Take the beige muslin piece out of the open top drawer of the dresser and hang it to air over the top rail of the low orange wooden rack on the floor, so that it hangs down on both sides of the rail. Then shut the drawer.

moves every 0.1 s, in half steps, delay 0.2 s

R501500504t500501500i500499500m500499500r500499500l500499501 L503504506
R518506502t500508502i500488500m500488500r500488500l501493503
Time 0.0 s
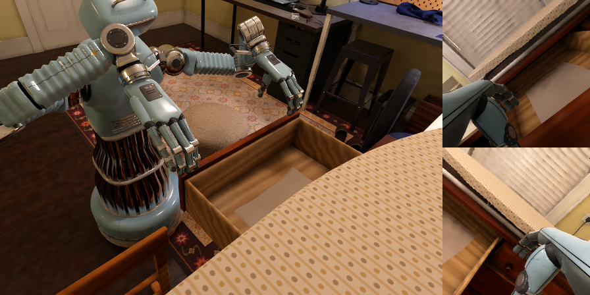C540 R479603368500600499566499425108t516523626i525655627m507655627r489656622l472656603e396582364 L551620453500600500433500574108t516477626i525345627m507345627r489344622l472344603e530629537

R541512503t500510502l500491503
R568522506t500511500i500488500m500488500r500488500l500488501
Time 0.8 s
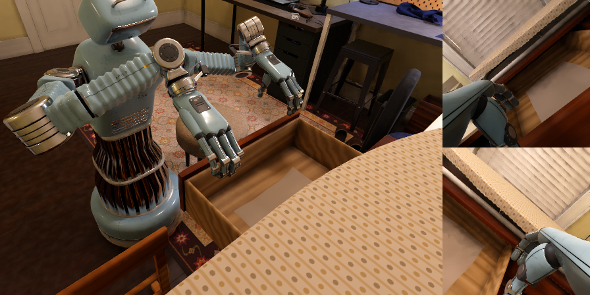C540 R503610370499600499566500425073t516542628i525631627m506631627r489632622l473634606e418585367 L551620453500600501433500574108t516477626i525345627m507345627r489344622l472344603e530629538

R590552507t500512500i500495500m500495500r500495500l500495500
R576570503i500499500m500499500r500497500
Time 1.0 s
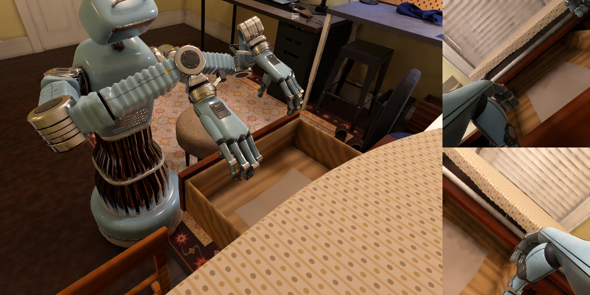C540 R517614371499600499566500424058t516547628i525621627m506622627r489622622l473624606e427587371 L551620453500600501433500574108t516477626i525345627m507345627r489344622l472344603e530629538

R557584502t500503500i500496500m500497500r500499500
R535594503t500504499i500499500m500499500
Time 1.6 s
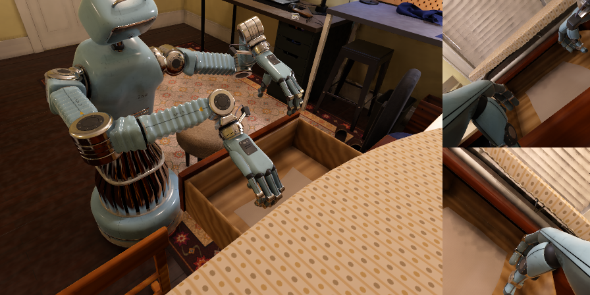C540 R532641372500600499566500424040t516560627i525616627m506617627r489618622l473621606e440600376 L551620453500600500433500574108t516477626i525345627m507345627r489344622l472344603e530629538

R501584501e470546482
R501566501e471534483
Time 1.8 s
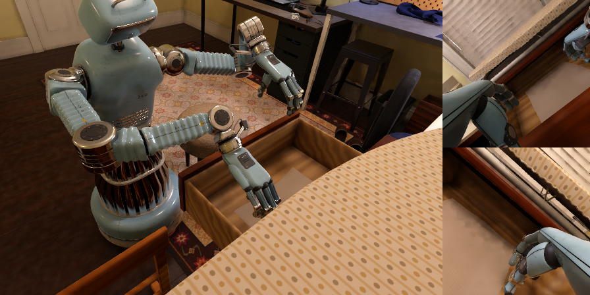C540 R532653372500600499566500425037t516562627i525615627m506616627r489618622l473621606e440606375 L551620453500600500433500574108t516477626i525345627m507345627r489344622l472344603e530629538

R501548501
R501530501
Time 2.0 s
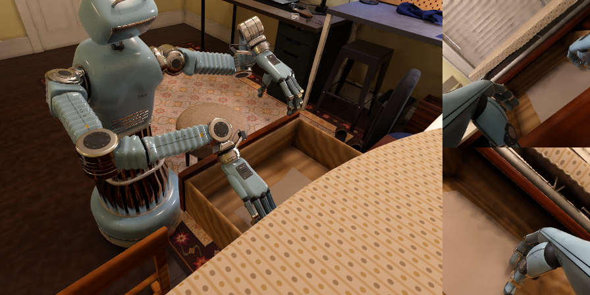C540 R532661372500600499566500425040t516561627i525617627m506617627r489618622l473621606e439611375 L551620453500600500433500574108t516477626i525345627m507345627r489344622l472344603e530629538

hold
hold
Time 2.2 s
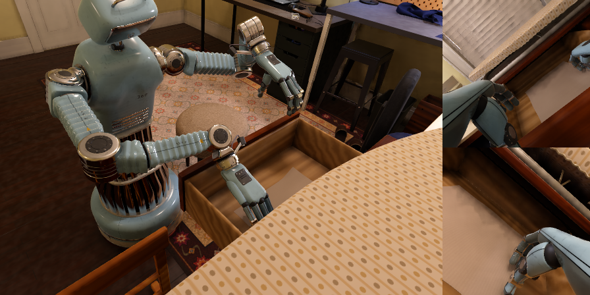C540 R532665372500600499566500425040t516561627i525617627m506617627r489618622l473621606e439614376 L551620453500600500433500574108t516477626i525345627m507345627r489344622l472344603e530629538

hold
hold
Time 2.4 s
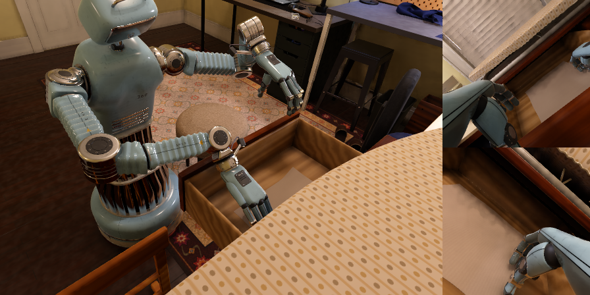C540 R532666372500600499566499425040t516561627i525617627m506617627r489618622l473621606e439615376 L551620453500600500433500574108t516477626i525345627m507345627r489344622l472344603e530629538

R504502502
hold
R504504502
hold
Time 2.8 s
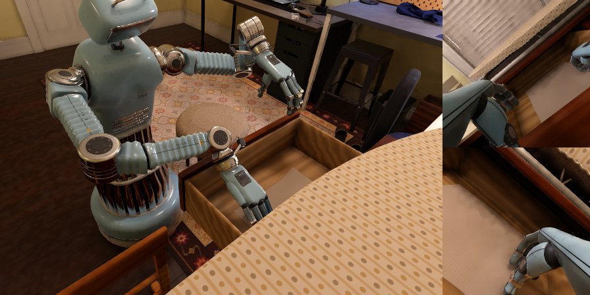C540 R532666372500600499566499425040t516561627i525617627m506617627r489618622l473621606e439615376 L551620453500600500433500574108t516477626i525345627m507345627r489344622l472344603e530629538

hold
hold
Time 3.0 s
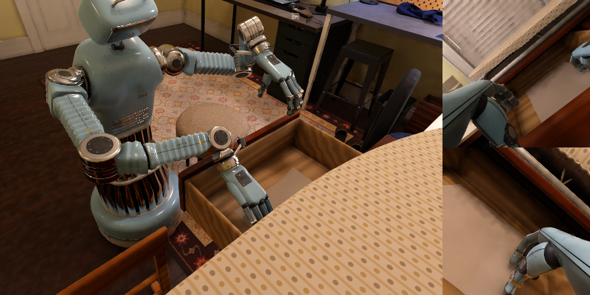C540 R532666372500600499566499425040t516561627i525617627m506617627r489618622l473621606e439615376 L551620453500600500433500574108t516477626i525345627m507345627r489344622l472344603e530629538

R503504500
R503508500501500501500
R503512500
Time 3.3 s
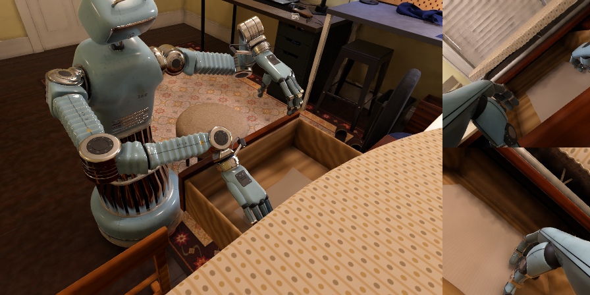C540 R532666372500600499566499425040t516561627i525617627m506617627r489618622l473621606e439615376 L551620453500600500433500574108t516477626i525345627m507345627r489344622l472344603e530629538

R504512502
R504512502
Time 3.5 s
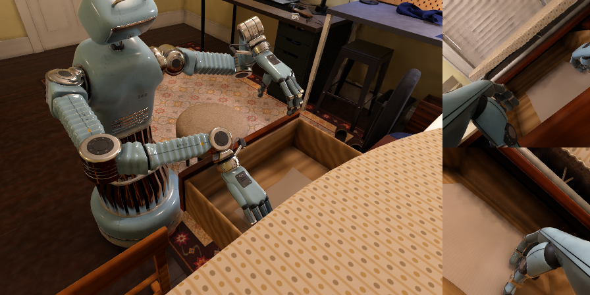C540 R532667372500600500566500425040t516561627i525617627m506617627r489618622l473621606e439616376 L551620453500600500433500574108t516477626i525345627m507345627r489344622l472344603e530629538

R503512500
R501514501
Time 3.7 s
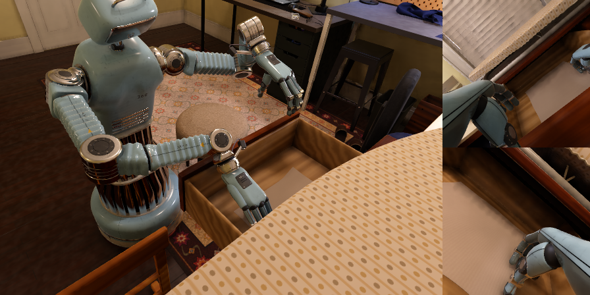C540 R533668372500600500566500425040t516561627i525617627m506617627r489618622l473621606e440616376 L551620453500600500433500574108t516477626i525345627m507345627r489344622l472344603e530629538

R501514501
R501518501
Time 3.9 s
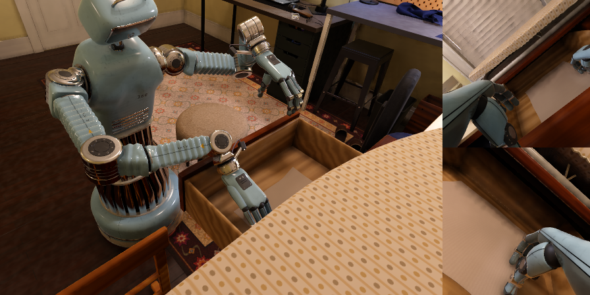C540 R533669372500600500566500425040t516561627i525617627m506617627r489618622l473621606e440617376 L551620453500600500433500574108t516477626i525345627m507345627r489344622l472344603e530629538

R501522501
R501502501t500501500 L504504504
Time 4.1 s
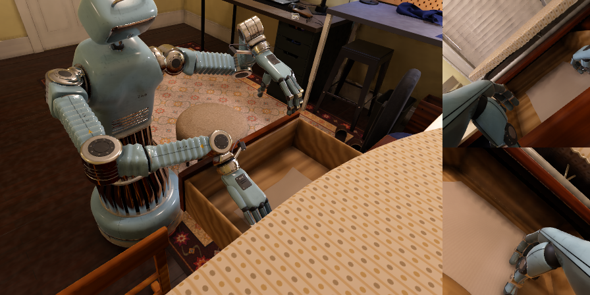C540 R533669372500600500566500425040t516560627i525617627m506617627r489618622l473621606e439617376 L551620453500600500433500574108t516477626i525345627m507345627r489344622l472344603e530629538

Ri500501501
hold
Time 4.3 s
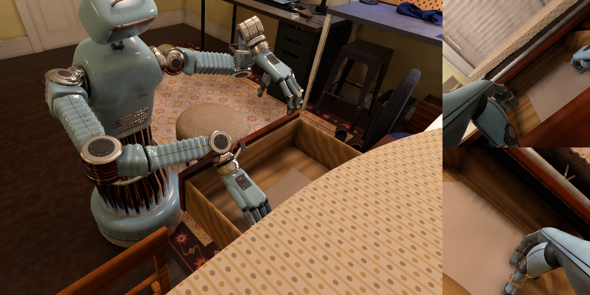C540 R533669372500600500566500425040t516560627i525617627m506617627r489618622l473621606e439618376 L551620453500600500433500574108t516477626i525345627m507345627r489344622l472344603e530629538

hold
hold
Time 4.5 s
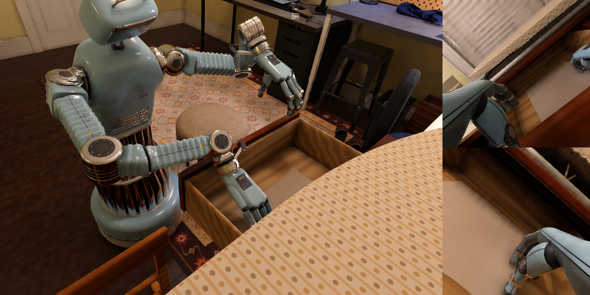C540 R533669372500600500566500425040t516561627i525617627m506617627r489618622l473621606e439617376 L552620453500600500433500574108t516477626i525345627m507345627r489344622l472344603e530630538

R503504500500500500500
Rt500505499i500495500m500495500r500495500l500495500
R501506501
R501508501i500495500m500495500r500495500l500495500 L501502501500500500500
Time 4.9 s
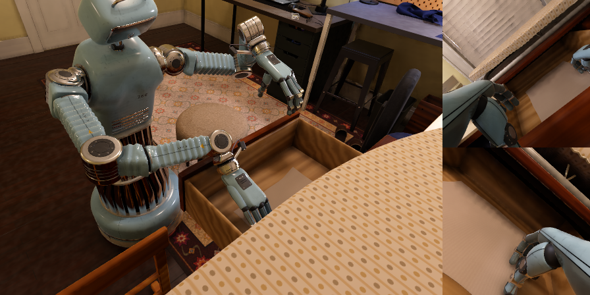C540 R533669372500600500566500425040t516561627i525617627m506617627r489618622l473621606e439617376 L551620453500600500433500574108t516477626i525345627m507345627r489344622l472344603e530630538

R501508501t500505501i500495500m500495500r500495500l500495500
Rt500505500i500495500m500495500r500495500l500495500
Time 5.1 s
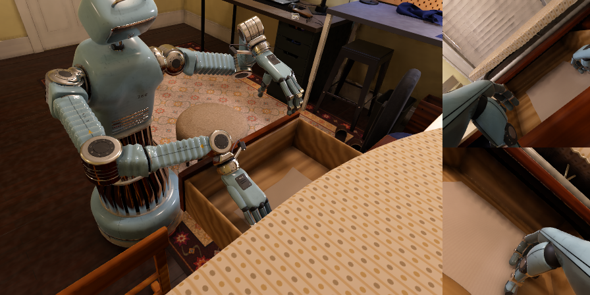C540 R533669372500600500566500425033t516565627i525614627m506614627r489615622l473617606e439617376 L551620453500600500433500574108t516477626i525345627m507345627r489344622l472344603e530630538

R501510501t500505499i500495500m500495500r500495500l500495500
Rt500505499i500495500m500495500r500495500l500495500
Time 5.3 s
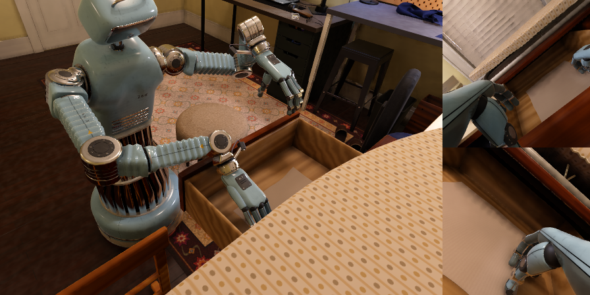C540 R533669371500600500566500425029t516567627i525612627m506611627r489612622l473615606e439618376 L551620453500600501433500574108t516477626i525345627m507345627r489344622l472344603e530630538

Ri500495501m500495500r500495500l500495500
R503510503i500495501m500495500r500495500l500495500
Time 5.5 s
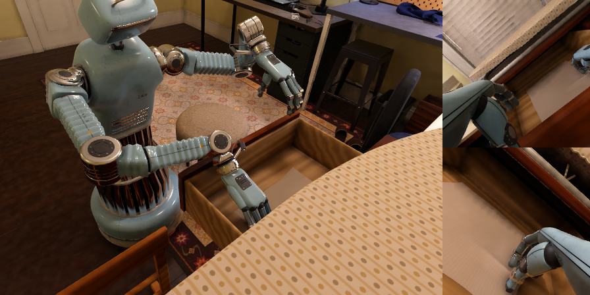C540 R533669372500600500566500425022t516570627i525609627m506608627r489609622l473611606e439618376 L551620453500600501433500574108t516477626i525345627m507345627r489344622l472344603e530630538

R503512503i500495501m500495500r500495500l500495500
Ri500495500m500495500r500495500l500495500
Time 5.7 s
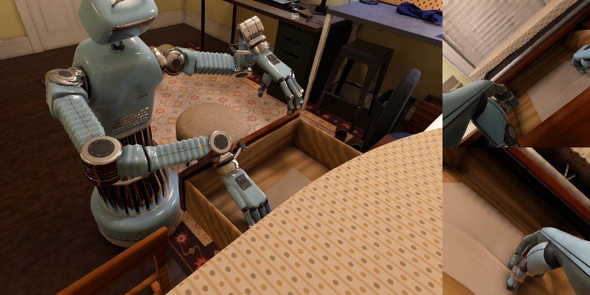C540 R533669371500600500566500425016t516573626i525606627m506605627r489606622l473608606e439618376 L551620453500600501433500574108t516477626i525345627m507345627r489344622l472344603e530630538

Rt500505499i500495500m500495500r500495500l500495500
Rt500505500i500495500m500495500r500495500l500495500
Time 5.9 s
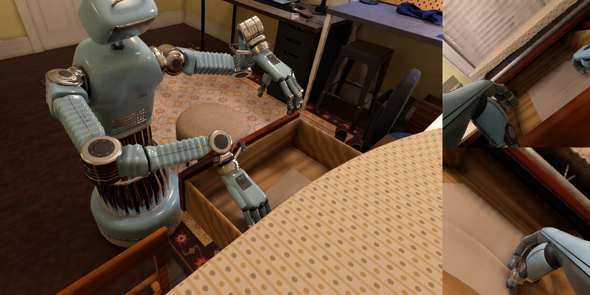C540 R533669372500600500566500425011t516575627i525603627m506602627r489603623l472605606e439618376 L551620453500600501433500574108t516477626i525345627m507345627r489344622l472344603e530630538

R500512500i500495500m500495500r500495500l500495500
R501512499t500499500i500495500m500495500r500495500l500495500
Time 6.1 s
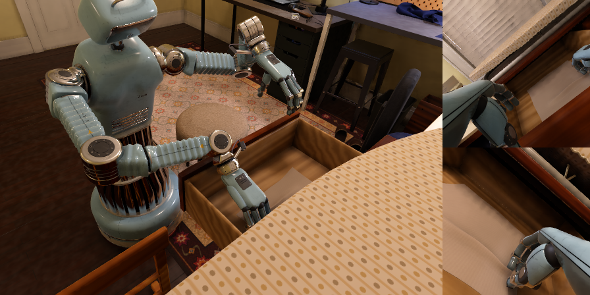C540 R533669372500600500566500425008t516575626i525600627m506599627r489600623l472602606e439618376 L551620453500600501433500574108t516477626i525345627m507345627r489344622l472344603e530630538

Rt501500500i500495500m500495500r500495500l500495500
Rt500506498i500495500m500495500r500495500l500496500
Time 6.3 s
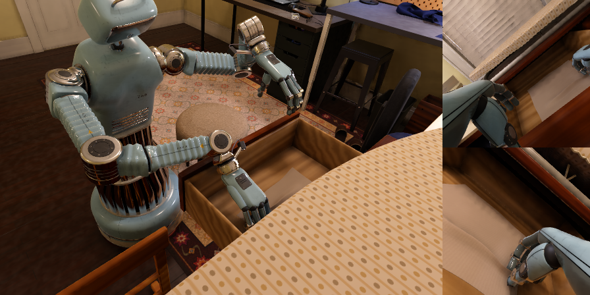C540 R533669372500600500566500425002t516578627i525597627m506596627r489596623l472599606e439618376 L551620453500600501433500574108t516477626i525345627m507345627r489344622l472344603e530630538

R501510501t500506499i500495500
Rt500504499i499498500m500499500
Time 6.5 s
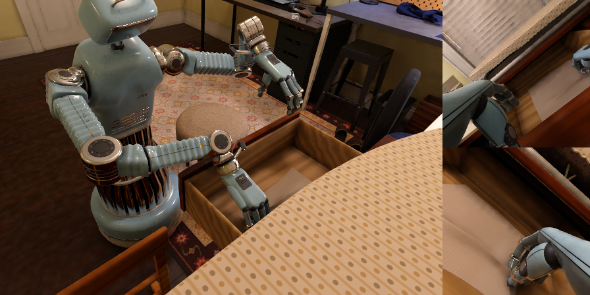C540 R533669372500600500566500425000t516577627i525595627m506593627r489593622l472596606e439618376 L551620453500600501433500574108t516477626i525345627m507345627r489344622l472344603e530630538

Rt501510497i498495499m500496499
Rt502516494i497492497m499494498
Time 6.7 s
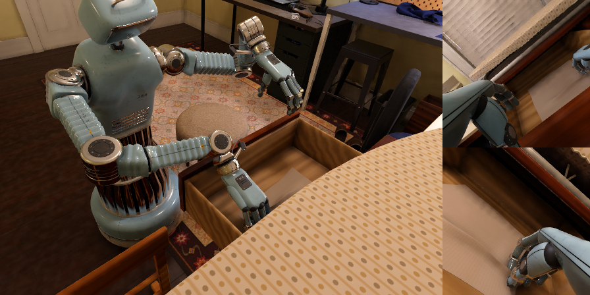C540 R533669372500600500566500425000t516578627i526593627m507593628r489590622l472593606e439618376 L551620453500600501433500574108t516477626i525345627m507345627r489344622l472344603e530630538

Rt502518493i498490496m499493497
hold
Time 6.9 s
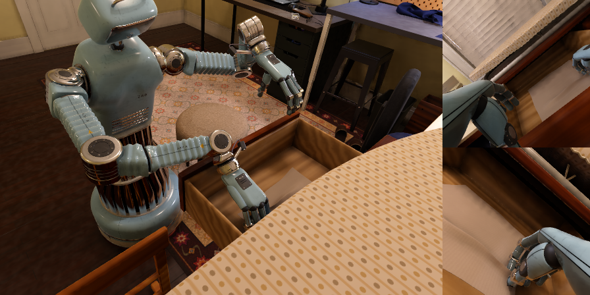C540 R533669372500600500566500425000t516578627i525593627m507593628r489590622l472593606e439618376 L551620453500600501433500574108t516477626i525345627m507345627r489344622l472344603e530630538

Ri498491497
hold
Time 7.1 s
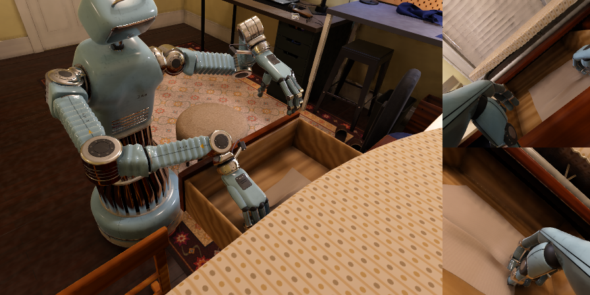C540 R533669372500600500566500425000t516579626i524592627m506593628r489590622l472593606e439618376 L551620453500600501433500574108t516477626i525345627m507345627r489344622l472344603e530630538

hold
hold
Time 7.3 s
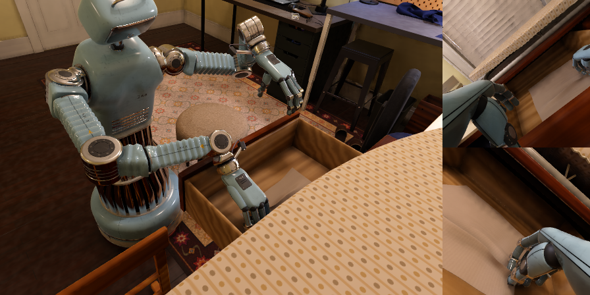C540 R533669372500600500566500425000t516579626i525592627m506593628r489590622l472593606e439618376 L551620453500600501433500574108t516477626i525345627m507345627r489344622l472344603e530630538

R500486500
R499458501499498499500
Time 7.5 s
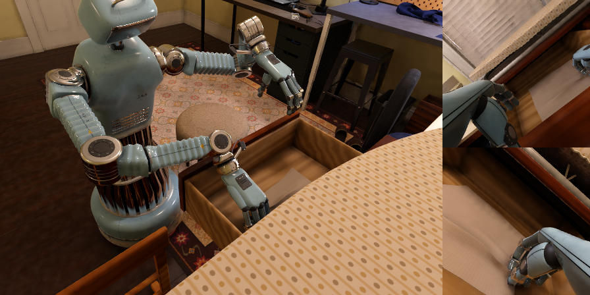C540 R533669372500600500566500425000t516580626i524593627m506593628r489590622l472593606e439618376 L551620453500600501433500574108t516477626i525345627m507345627r489344622l472344603e530630538

R500424503497498497500
R500406503496498498500e470446476
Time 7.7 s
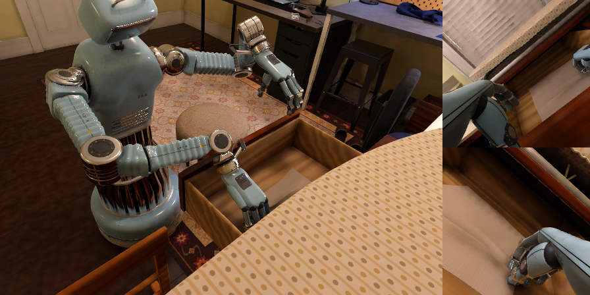C540 R532668372499600500566501425000t516580626i524593627m506593628r489590622l472593606e439617376 L551620453500600501433500574108t516477626i525345627m507345627r489344622l472344603e530630538

R500400503496496498500e468442477
R498400504497498497500e467446479
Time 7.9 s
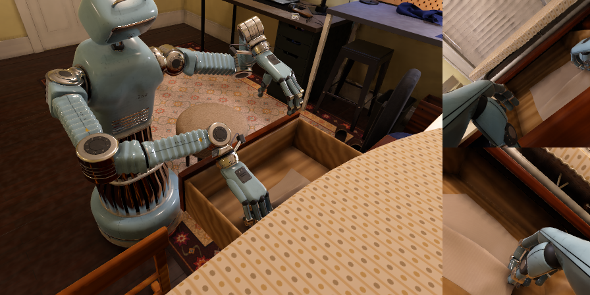C540 R532660372501600499566499425000t516580626i524593627m506592627r489590622l472593606e439613375 L551620453500600501433500574108t516477626i525345627m507345627r489344622l472344603e530630538

R498400504497498497500e465448480 L501504501
R500402503497496497500e468450483
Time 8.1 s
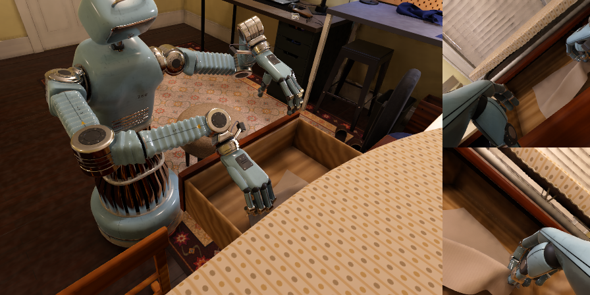C540 R532648372502600498567497426000t516580626i524593627m506592627r489590622l472593606e438607374 L551620453500600501433500574108t516477626i525345627m507345627r489344622l472344603e530629538

R496402501497496497500e467450484
R493402501497498497500
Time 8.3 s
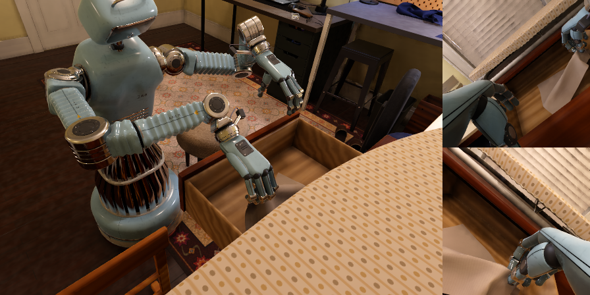C540 R531637372503600497568495427000t516580626i524593627m506592627r489590622l472593606e438601374 L551620453500600501433500574108t516477626i525345627m507345627r489344622l472344603e530630538

R490402498497496497500
R487402495496494496500
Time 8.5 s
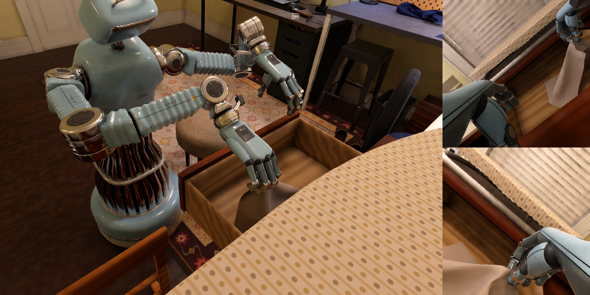C540 R531626372505600496569494428000t516580626i524593627m506592627r489590622l472593606e437595374 L551620453500600501433500574108t516477626i525345627m507345627r489344622l472344603e530630538

R479404492495494494500
R474406489495494494500e439460478
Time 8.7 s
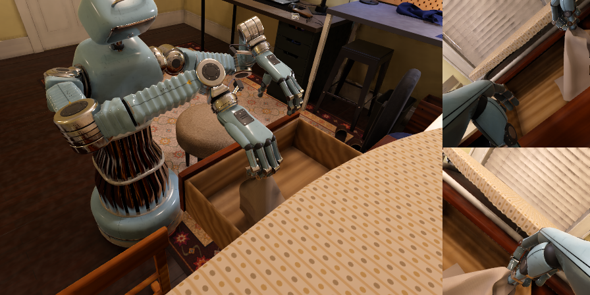C540 R529615372506600495570492429000t516580626i524593627m506592627r489590622l472593606e436590375 L551620453500600501433500574108t516477626i525345627m507345627r489344622l472344603e530630538

R468408486495492494500e432464476
R464410484495490494500e427472474
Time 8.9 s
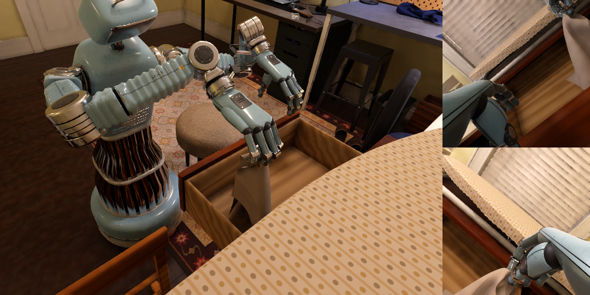C540 R527603371509599493571489431000t516580626i524593627m506592627r489590622l472593606e433585374 L551620453500600501433500574108t516477626i525345627m507345627r489344622l472344603e530630538

R460412480495490494500e422474474
R456416475493490493500
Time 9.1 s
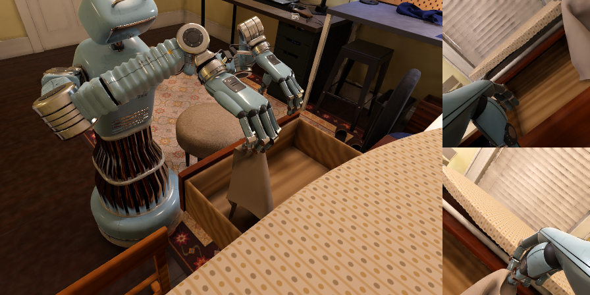C540 R523593369511599491573486433000t516580626i524592627m506592627r489590622l472593606e429580374 L552620453500600501433500574108t516477626i525345627m507345627r489344622l472344603e530630538

R449418474495488491500
R445424472495488491500
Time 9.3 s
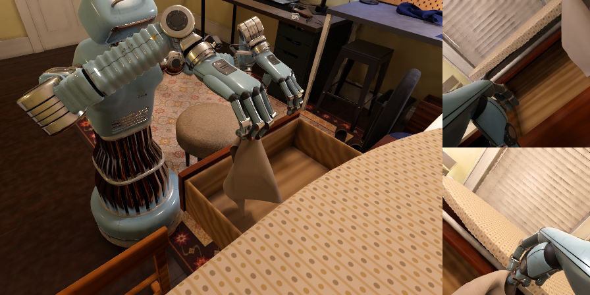C540 R519583367514598489575483437000t516580626i524592627m506592627r489590622l472593606e424576373 L551620453500600501433500574108t516477626i525345627m507345627r489344622l472344603e530630538

R441432468493486493500
R434442463495482494500
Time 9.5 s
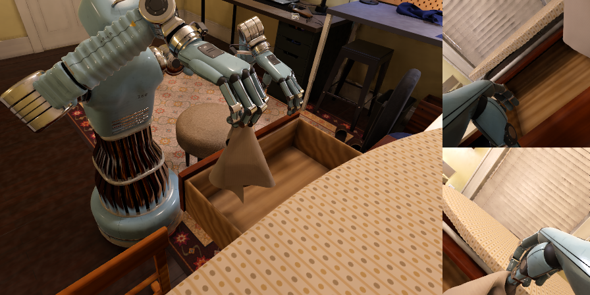C540 R513573363518598488577478441000t516580626i524592627m506592627r489590622l472593606e418574371 L551620453500600500433500574108t516477626i525345627m507345627r489344622l472344603e530630538

R427456456497478497500
R421472450497476500500e390522481
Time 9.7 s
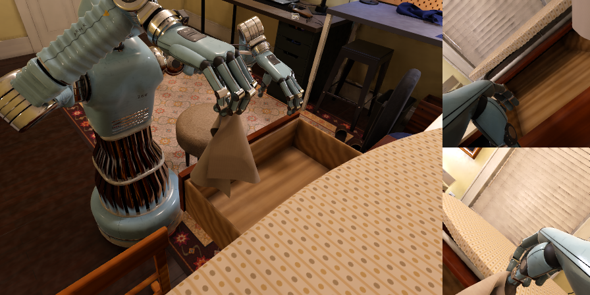C540 R506565360521597486580474445000t516580626i524592627m506592627r489590622l472593606e411573370 L551620453500600500433500574108t516477626i525345627m507345627r489344622l472344603e530630538

R422494447497474503500
R423514446500472506500
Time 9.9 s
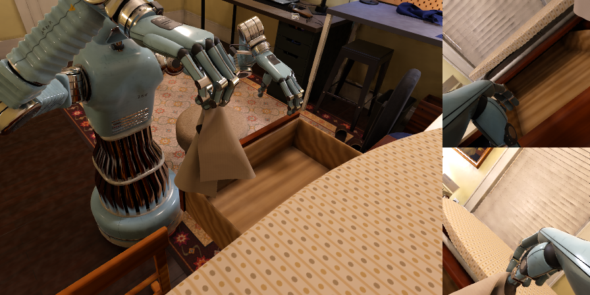C540 R498560355524596486584473453000t516580626i524592627m506592627r489590622l472593606e403574368 L551620453500600500433500574108t516477626i525345627m507345627r489344622l472344603e530630538

R426532446500470508500
R431546449501470510500
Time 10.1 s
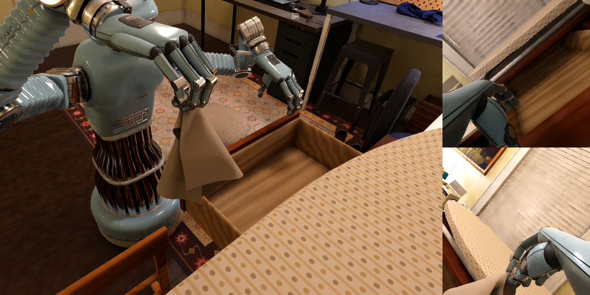C540 R489559349524596487588473462000t516580626i524592627m506592627r489590622l472593606e394576366 L551620453500600500433500574108t516477626i525345627m507345627r489344622l472344603e530630538

R436556451504472513500
R440562452502472514500
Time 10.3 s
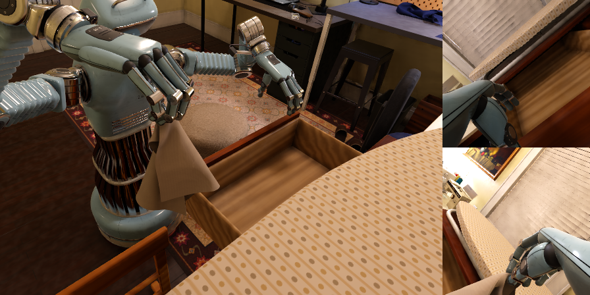C540 R480562343523597490593475473000t515580626i524592627m506592627r489590622l472593606e387580365 L551620453500600500433500574108t516477626i525345627m507345627r489344622l472344603e530630538

R441566454502472514500
R440566452504474516500
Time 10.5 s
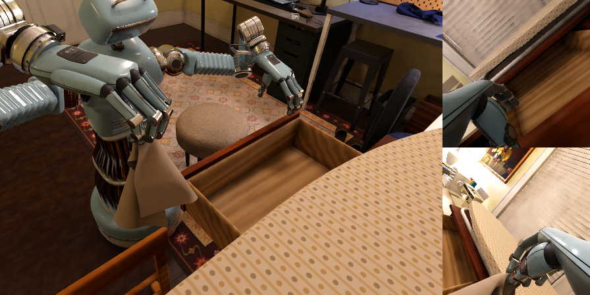C540 R472568337520598493596479483000t515580626i524592627m506592627r489590622l472593606e383583365 L551620453500600500433500574108t516477626i525345627m507345627r489344622l472344603e530630538

R440566452502474517500
R442566455501472516500
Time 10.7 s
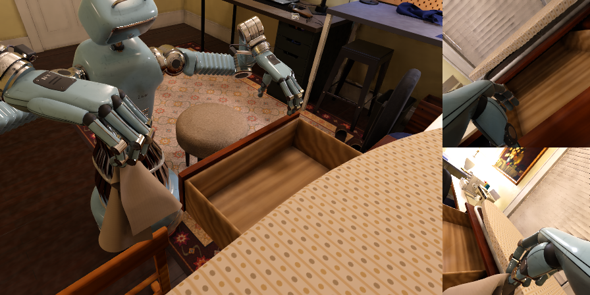C540 R467573333517598494598482492000t515580626i524592627m506592627r489590622l472593606e380586364 L551620453500600500433500574108t516477626i525345627m507345627r489344622l472344603e530630538

R442568455501472516500
R442568458502474517500
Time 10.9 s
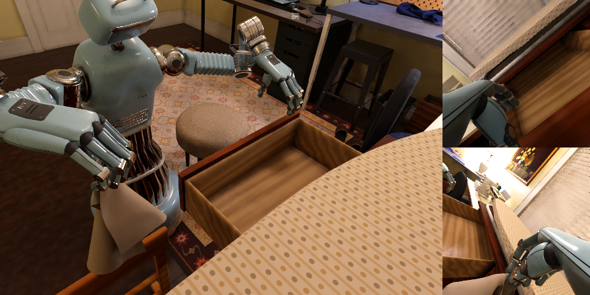C540 R458581326511599497599489504000t515580626i524592627m506593627r489590622l472593606e381588364 L551620453500600500433500574108t516477626i525345627m507345627r489344622l472344603e530630538

R453558470502478514500
R467544484502482511500
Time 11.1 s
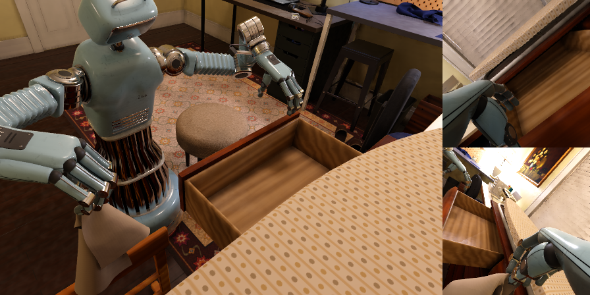C540 R453587322508600498599492512000t515580626i524592627m506593627r489590622l472593606e383589363 L551620453500600500433500574108t516477626i525345627m507345627r489344622l472344603e530630538

R483526499
R498512510500496506500
